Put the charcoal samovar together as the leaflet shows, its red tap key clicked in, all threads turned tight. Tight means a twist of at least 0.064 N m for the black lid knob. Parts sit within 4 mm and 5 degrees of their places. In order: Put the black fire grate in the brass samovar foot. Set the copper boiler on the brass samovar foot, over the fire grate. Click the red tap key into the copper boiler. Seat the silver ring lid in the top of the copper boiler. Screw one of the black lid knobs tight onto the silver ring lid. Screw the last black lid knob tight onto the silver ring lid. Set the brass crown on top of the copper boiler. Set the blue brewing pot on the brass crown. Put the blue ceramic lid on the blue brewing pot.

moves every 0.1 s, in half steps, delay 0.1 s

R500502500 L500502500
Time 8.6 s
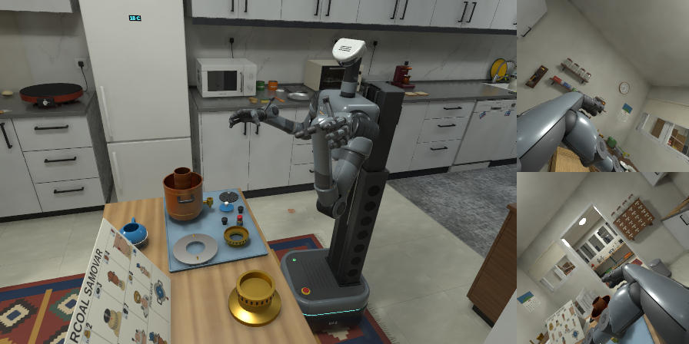C528 R489614586492512401401488507096t517487622i529606624m506607625r482607621e575658682 L535570435417512446455540580096t517513622i529394624m506393625r482393621e574663499

R500498500 L500498500
R500490500e497486499 L500490500e496484495
R500478500e498472501 L500478500e498470496
R501464502e498460501 L500466500e497458497
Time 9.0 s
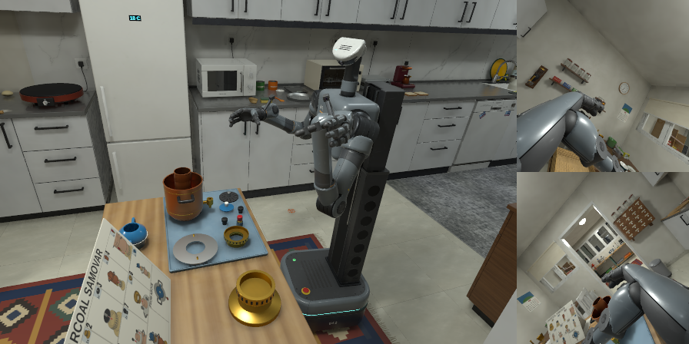C528 R489612586492512401401488507096t517487622i529606624m506607625r482607621e574657682 L535568435416512446455540580096t517513622i529394624m506393625r482393621e574662498

R501454502e494458501 L503454501e492450491
R500448500e489456500 L501448502e487444486
R500456500e493458499 L500454500e492450491
R500462500e497458499 L499462498e496456495
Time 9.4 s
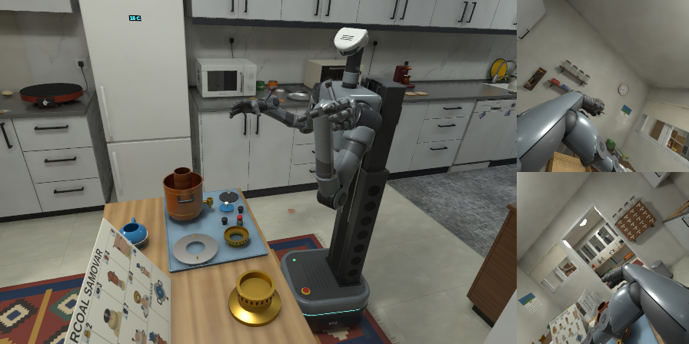C528 R489601586492512401401488506096t517487622i529606624m506607625r482607621e574648682 L535557435416512446455540580096t517513622i529394624m506393625r482393621e573652497

R500462500e498458501 L500462500e498456496
R500462500e496458502 L501462502e498456496
R500460500e496458500 L501460502e496454495
R500460500e497458499 L500460500e496454495
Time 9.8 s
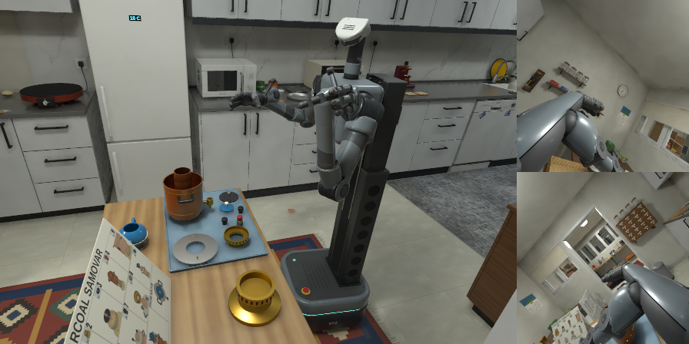C528 R489593586492512401401488507096t517487622i529606624m506607625r482607621e574639682 L535548435416512446455540580096t517513622i529394624m506393625r482393621e573643497

R500462500e498458501 L500462500e497454497
R501462502e498458501 L500460500e496454495
R501460502e498458501 L500460500e496454495
R500460500e497458499 L500460500e496454495
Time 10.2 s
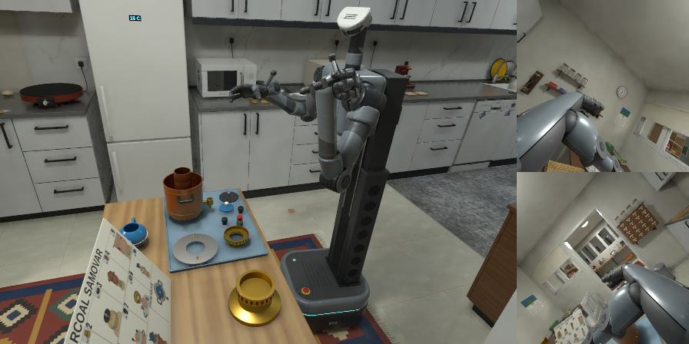C528 R489584586492512401401488507096t517487622i529606624m506607625r482607621e574630682 L535539435416512446455540580096t517513622i529394624m506393625r482393621e573634497

R500462500e497458499 L500462500e498456496
R500466500e500458500 L500468500e502460499
R500474500e504460500 L500476500e508466508
R500486500e504474500 L500486500e504478505
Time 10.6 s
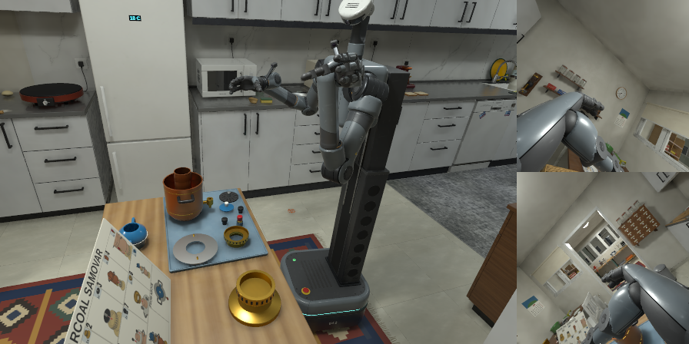C528 R489575586492512401401488507096t517487622i529606624m506607625r482607621e574621682 L535531435417512446455540580096t517513622i529394624m506393625r482393621e573625497

hold
L500502500
hold
R500502500
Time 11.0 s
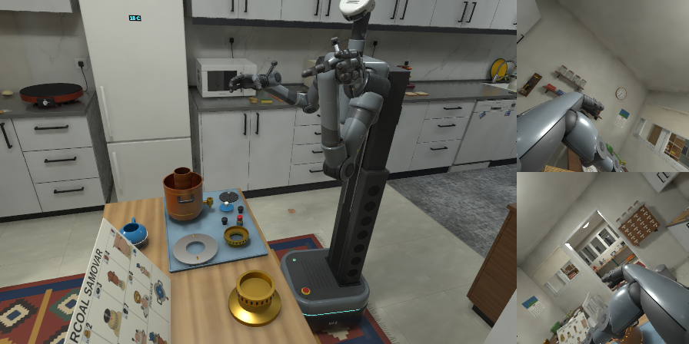C528 R489574586492512401401488507096t517487622i529606624m506607625r482607621e575618682 L535530435416512446455540580096t517513622i529394623m506393625r482393621e575623499

hold
hold
R503500501497500497500
R502496499491500493500e499498503
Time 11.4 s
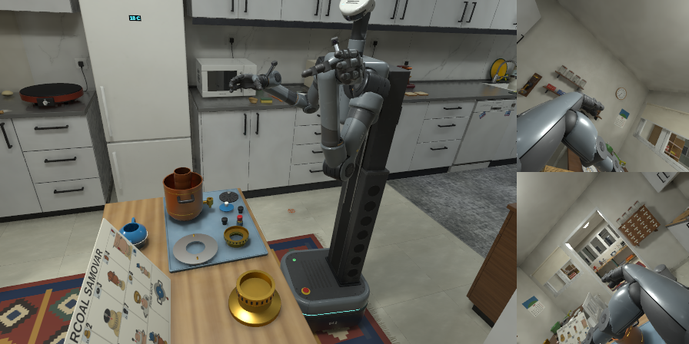C528 R489574586492511401401488507096t517487622i529606624m506607625r482607621e575618682 L535530435416512446455540580096t517513622i529394624m506393625r482393621e574623499

R504492498482498488500e500496504
R507490497475498483500e502496505
R508490499465498476500e505496507
R510486502459496470500e508494509
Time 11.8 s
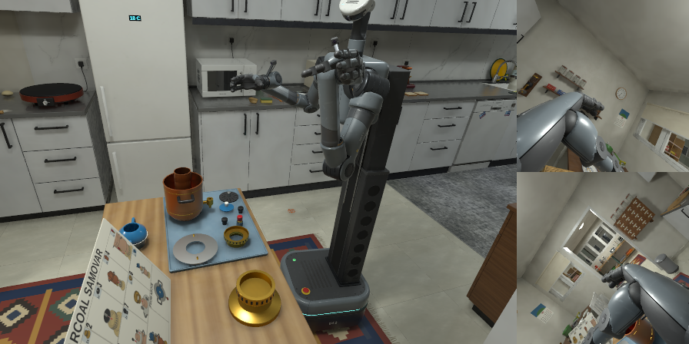C528 R490571586493497400400500507096t517487622i529606623m506607625r482607621e576617682 L535530435416512446455540580096t517513622i529394624m506393625r482393621e575623499

R507484506453496466500e508494509
R504484509446496460500e511492510
R504488514438496453500e514492511
R500492520434494448500e516490511
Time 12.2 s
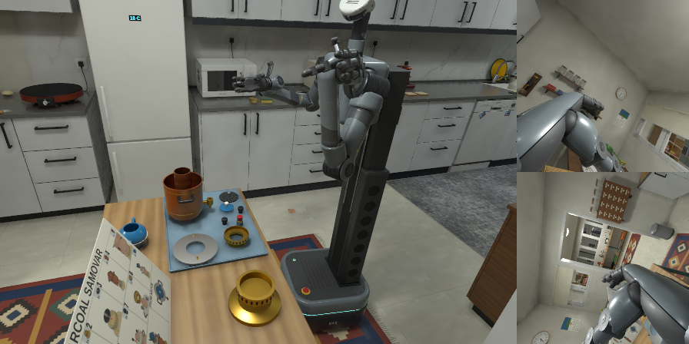C528 R491566587491462408404529498096t517487622i529606623m506607625r482607621e578616684 L535530435416512446455540580096t517513622i529394624m506393625r482393621e574623499

R495498528428494444500e516490513
R490506537423496440500e517488514
R486516543417496436500e520486515
R484530548414498433500e522484515
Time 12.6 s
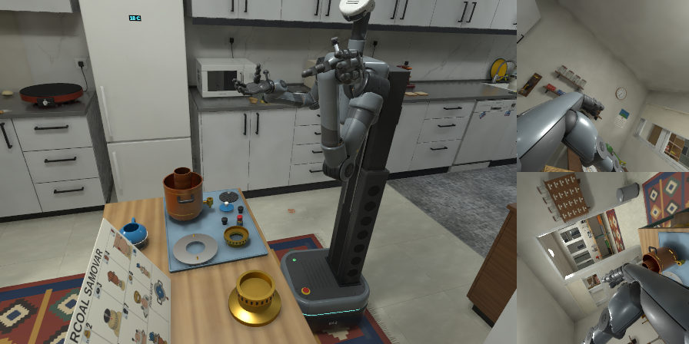C528 R490564593473431433421556475096t517487622i529606623m506607625r482607621e582614687 L535530435416512446455540580096t517513622i529394624m506393625r482393621e574623498

R482546554411500430500e523486514
R480566559407502427500e523484514
R486578558404506430500e521478517
R492590558405512432500e519478518
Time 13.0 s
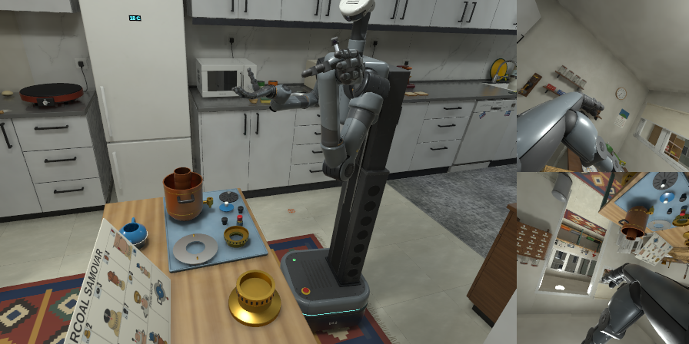C528 R484575608429430490456555429096t517487622i529606623m506607625r482607621e587611690 L535530435416512446455540580096t517513622i529394624m506393625r482393621e574623498

R500600559403516433500e518478516
R510610557404522435500e518478516
R521616554408528440500e517478514
R533618551412534443500e516478513
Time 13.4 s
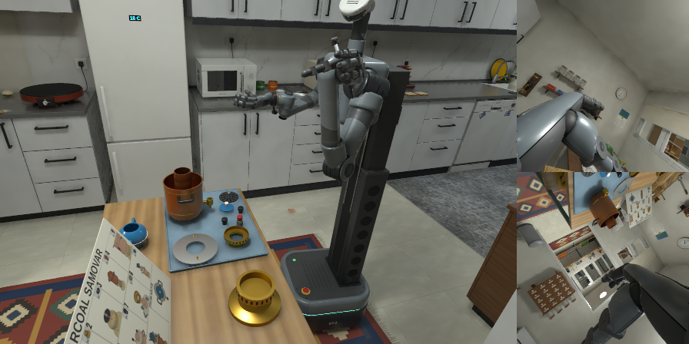C528 R483599622408483535462514408096t517487622i529606623m506607625r482607621e591606694 L535530435416512446455540580096t517513622i529394624m506393625r482393621e574623498

R542616547419540448500e516480513
R552612545423546453500e516480511
R560606543429550457500e516480511
R568596540438550462500e514480511
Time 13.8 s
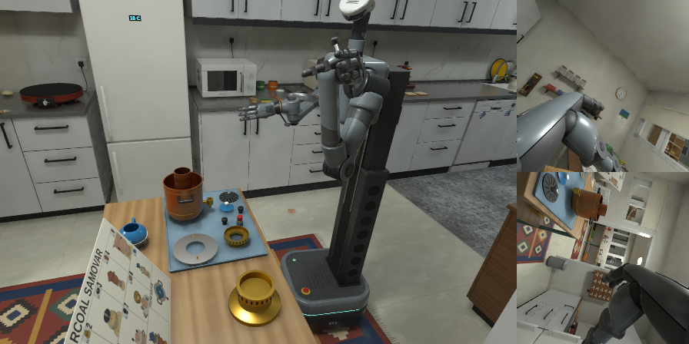C528 R494625633427543554435481427096t517487622i529606623m506607625r482607621e595601696 L535530435416512446455540580096t517513622i529394623m506393625r482393621e574623499

R571588537447552469500e513484510
R570578535456552473500e512484508
R568566531462550477500e509484507
R567556530468548481500e509484507
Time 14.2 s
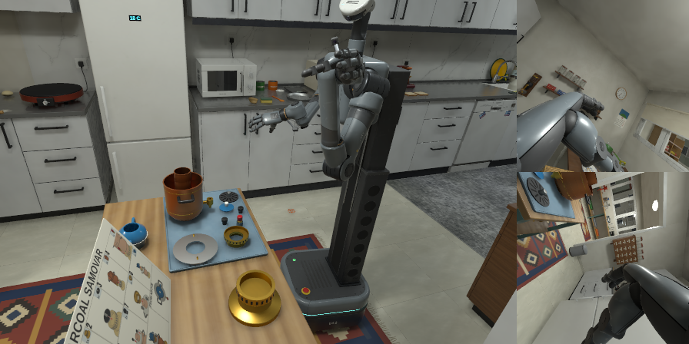C528 R510644641462577551409478465096t517487622i529606623m506607625r482607621e598597698 L535530435416512446455540580096t517513622i529394624m506393625r482393621e574623498

R560546526476542484500e507486506
R553538523481538486500e507490506
R546530519486532489500e504492505
R535522515491524493500e503492503
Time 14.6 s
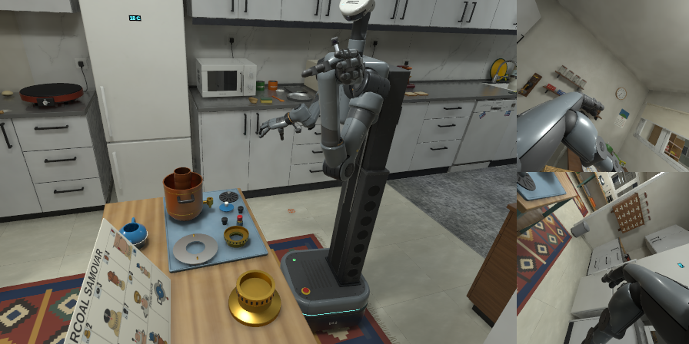C528 R522653646484588545401485495096t517487622i529606623m506607625r482607621e600594699 L535530435416512446455540580096t517513622i529394624m506393625r482393621e574623499

R527516512494518496500e503492503
R518512507497512497500e503496501
R508506503
hold
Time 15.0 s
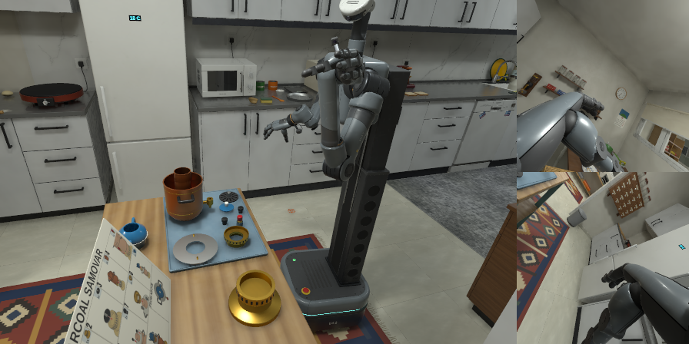C528 R529657648494591542401489511096t517487622i529606623m506607625r482607621e601593700 L535530435416512446455540580096t517513622i529394624m506393625r482393621e574623498

hold
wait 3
R500504500
hold
hold
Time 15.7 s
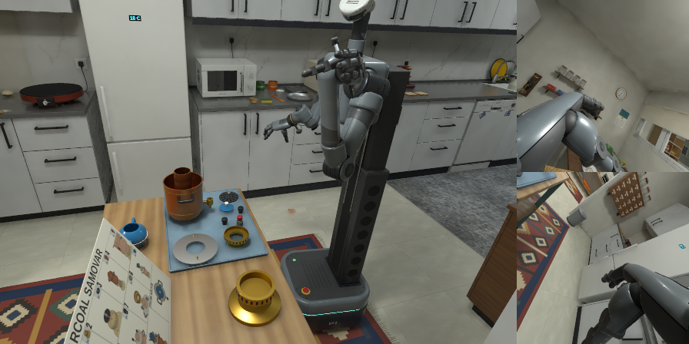C528 R529657648494591542401489511096t517487622i529606623m506607625r482607621e601593700 L535530435416512446455540580096t517513622i529394624m506393625r482393621e574623499

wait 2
Rr501490501
Rr504458495
Rr505437468
Rr504447448
Rr501475453
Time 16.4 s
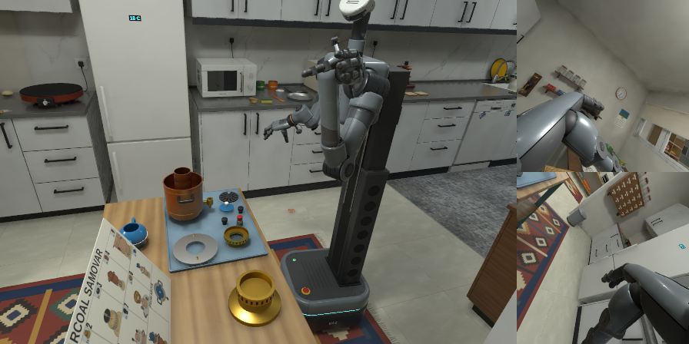C528 R529657648494591542401489511096t517487622i529606623m506607625r485579621e601593700 L535530435416512446455540580096t517513622i529394624m506393625r482393621e574623499

hold
hold
Rr500500497
L496502500
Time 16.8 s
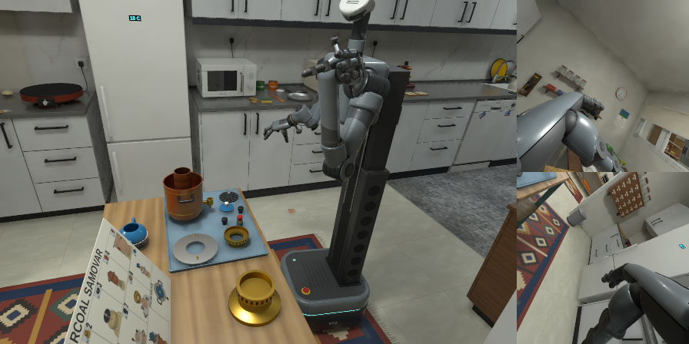C528 R529657648494591542401489511096t517487622i529606623m506607625r487540568e601593700 L535530435416512446455540580096t517513622i529394623m506393625r482393621e574623499

L480502504498506496500
L452504510496516491500
L420506517495526485500
L391510530494534481500
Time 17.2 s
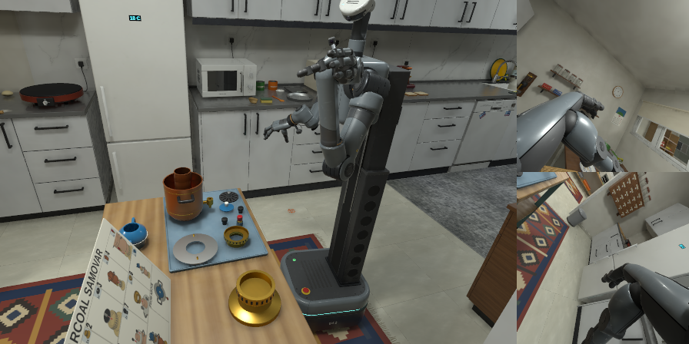C528 R529657648494591542401489511096t517487622i529606623m506607625r487540566e601593700 L530530436414514451460542581096t517513622i529394623m506393625r482393621e574622498

L367516545491544475500
L346524563487552471500
L334536584485560465500e485476470
L331552602483564462500e485472465
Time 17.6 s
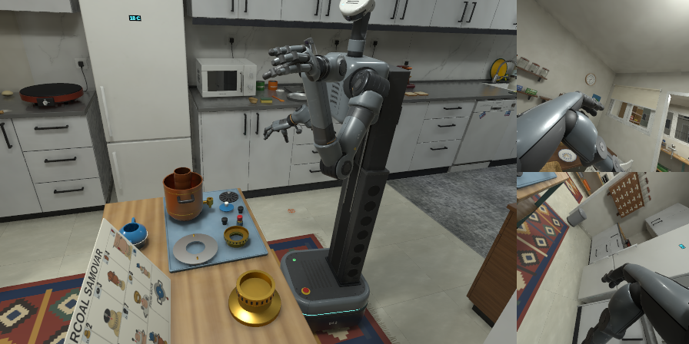C528 R529657648494591542401489511096t517487622i529606623m506607625r487540566e601593700 L502534447407528478495552586096t517513622i529394623m506393625r482393621e571619495

L336570619483568462500e483470466
L345590635482572460500e482468469
L364606642484572459500e482466469
R500502500 L387622641486572458500e482462469
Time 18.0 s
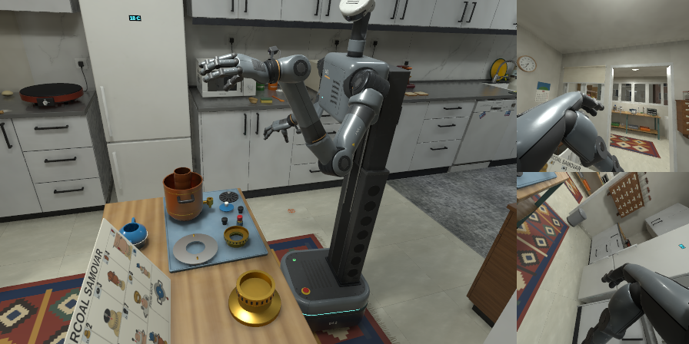C528 R529657648494591542401489511096t517487622i529606623m506607625r487540566e601593700 L471546469415550513543555571096t517513622i529394623m506393625r482393621e567614488

L414634633489570459500e482462469
L440640618492564462500e485464470
L464640598497558464500e487464471
L483636582500552465500e491462474
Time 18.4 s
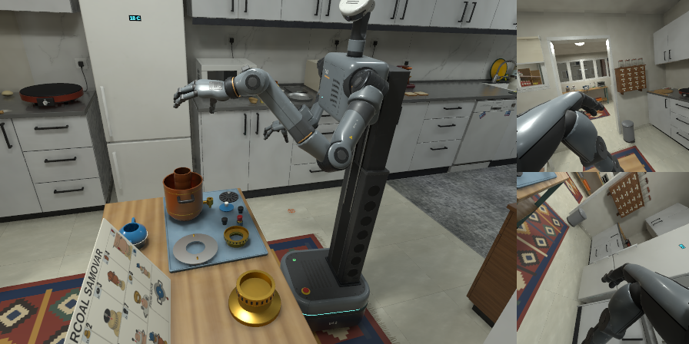C528 R529657648494591542401489511096t517487622i529606623m506607625r487540566e601593700 L449576503454576545589538527096t517513622i529394623m506393625r482393621e564606482

L498626560503542468500e491464475
L508616542507536471500e492466477
L515600524509528474500e496470480
L518584512510520478500e496472482
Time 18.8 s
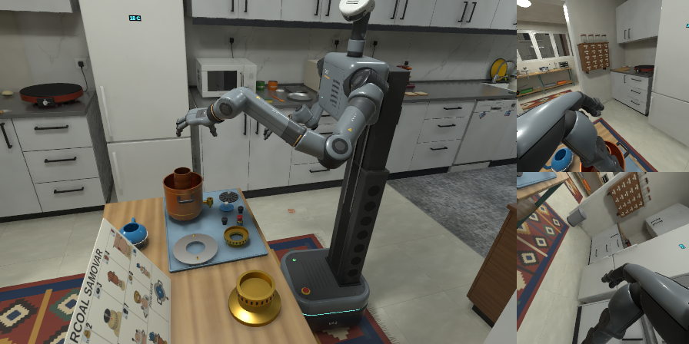C528 R529657648494591542401489511096t517487622i529606623m506607625r487540566e601593700 L448601517486582555598518498096t517513622i529394623m506393625r482393621e562599477

L517568504510514483500e498476486
L514552498508510488500e499480487
L511538495507506491500e500484489
L509528496504504494500e499488492
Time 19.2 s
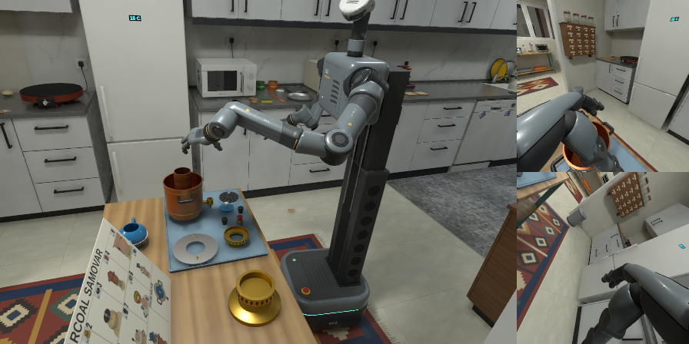C528 R529657648494591542401489511096t517487622i529606623m506607625r487540566e601593700 L453618519508578562599503484096t517513622i529394623m506393625r482393621e562594474

L504514498503502497500e498492496
L502506499
hold
hold
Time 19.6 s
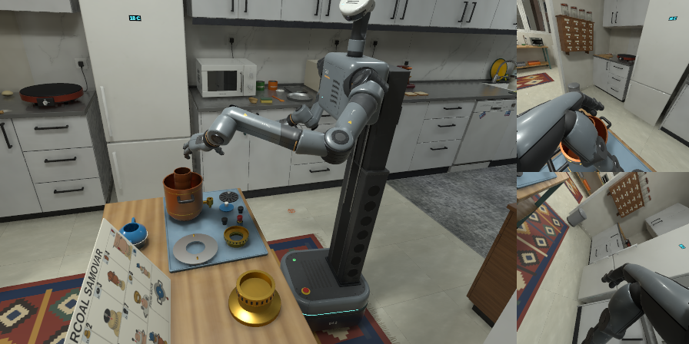C528 R529657648494591542401489511096t517487622i529606623m506607625r487540566e601593700 L454622519511576564598500482096t517513622i529394623m506393625r482393621e562593473

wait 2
Lr501513502
Lr504545493
Lr505561469
Lr503549451
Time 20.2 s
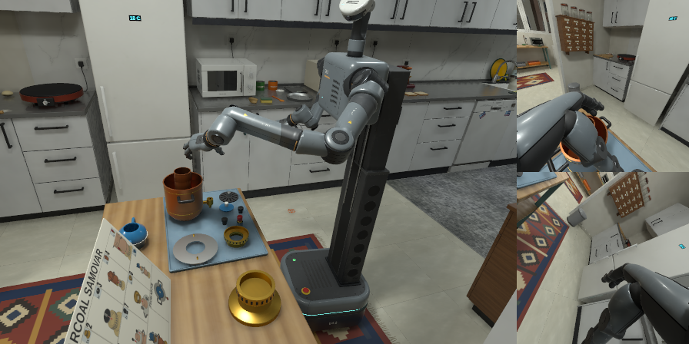C528 R529657648494591542401489511096t517487622i529606623m506607625r487540566e601593700 L454621519511576564598500482096t517513622i529394623m506393625r484410622e562593473

Lr501523454
hold
Lr500501491
Lr500500497
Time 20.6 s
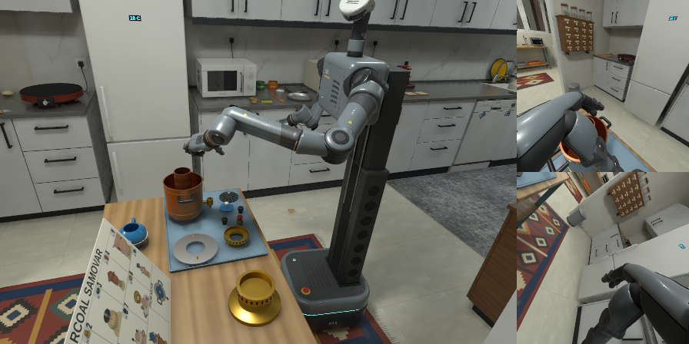C528 R529657648494591542401489511096t517487622i529606623m506607625r487540566e601593700 L454621519511576564598500482096t517513622i529394623m506393625r487459572e562593473

B500500502
B500500508
B500500517
B500500526
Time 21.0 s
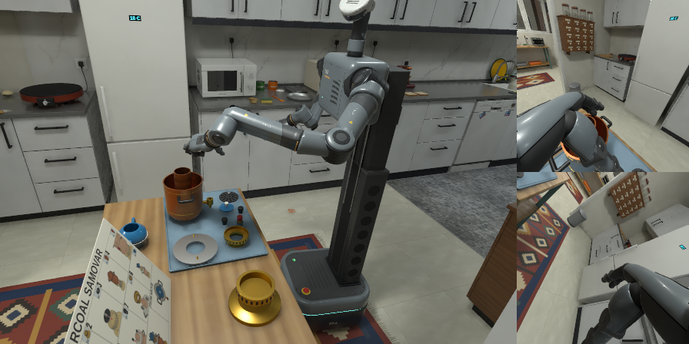C528 R528657647494591542401489509096t517487622i529606623m506607625r487540566e600593700 L455621517511576564599500484096t517513622i529394623m506393625r487459567e563593473

L501502497 B500500533
R499502498 B500500539
R499502498 L501502497 B500500545
L501502497 B500500551
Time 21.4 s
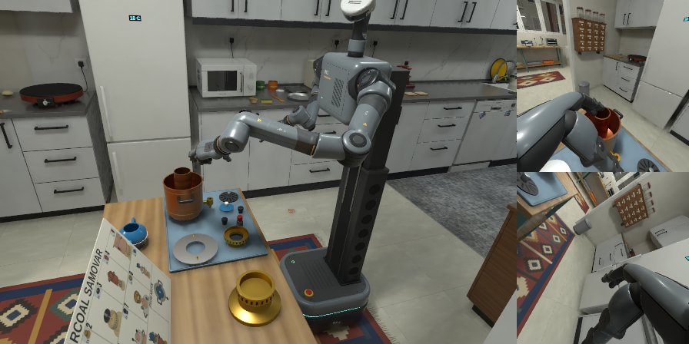C528 R522657639489591541401489499096t517487622i529606623m506607625r487540566e590593699 L463621501504576564600500494096t517513622i529394623m506393625r487459567e573593469

B500500557
R501502497 B500500563
L502502499 B500500569
B500500573
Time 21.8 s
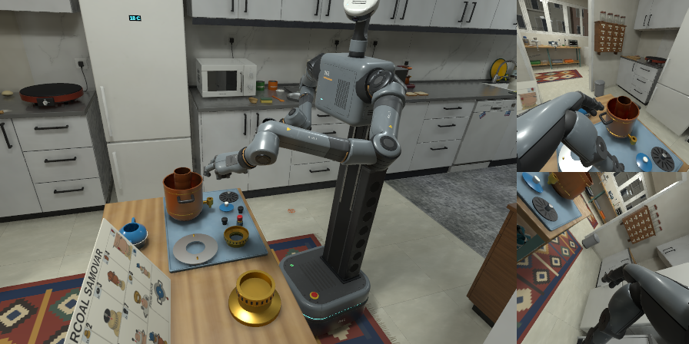C528 R515657625483591539402489484096t517487622i529606623m506607625r487540566e571594694 L477621480494576564600500509096t517513622i529394623m506393625r487459567e593593465

L502502499 B500500576
R500502500 L502502499 B500500580
B500500582
B500500584
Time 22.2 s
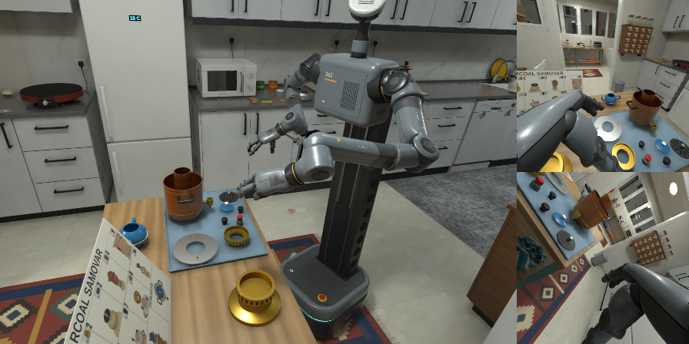C528 R508657600474591533409489460096t517487622i529606623m506607625r487540566e548594683 L508622450478576561594500534096t517513622i529394623m506393625r487459567e621593464

B500500586
B500500586
B500500586
B500500585
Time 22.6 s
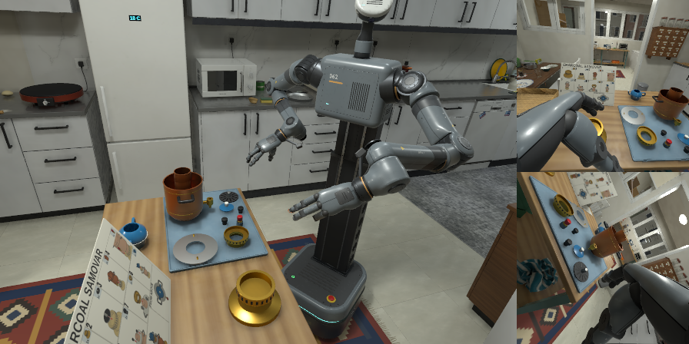C528 R508657574466591526422489438096t517487622i529606623m506607625r487540566e526594664 L545622429464576553583500556096t517513622i529394623m506393625r487459567e650593471

B500500582
B500500580
B500500577
B500500574
